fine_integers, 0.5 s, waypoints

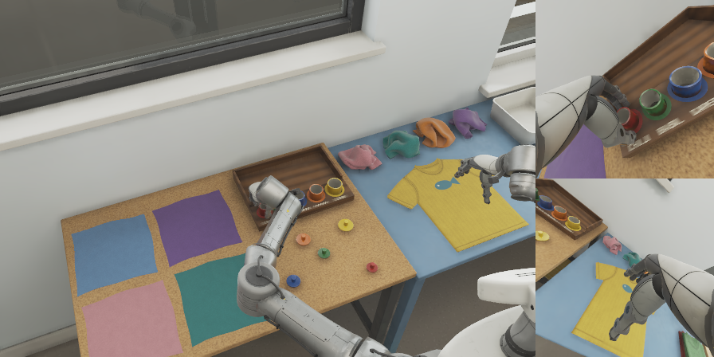R 549 -330 207, 0 0 -100, 100 0 0, 104, tips 9 -10 133, 25 112 135, 7 113 135, -11 113 131. L 842 244 50, 0 0 -100, -100 1 0, 50, tips 13 -18 134, 25 -83 136, 7 -84 136, -11 -43 71. Base. Camera -161 619 1338, 64 -25 -73, -38 -93 -2
54854,-33025,20700,-22199,-22192,12,10370,876,-996,13308,2489,11225,13492,652,11268,13534,-1138,11308,13135,84228,24374,5024,-22130,22277,-29,4985,1319,-1758,13369,2549,-8331,13570,699,-8396,13553,-1070,-4327,7094,0,0,0

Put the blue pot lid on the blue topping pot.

54834,-33033,20709,-22206,-22200,6,10370,877,-993,13308,2491,11221,13493,655,11266,13535,-1140,11305,13136,83728,24463,7878,-22130,22276,-27,5018,1341,-1695,13408,2596,-8286,13569,695,-8403,13549,-1071,-4365,7023,-1,-5,-3
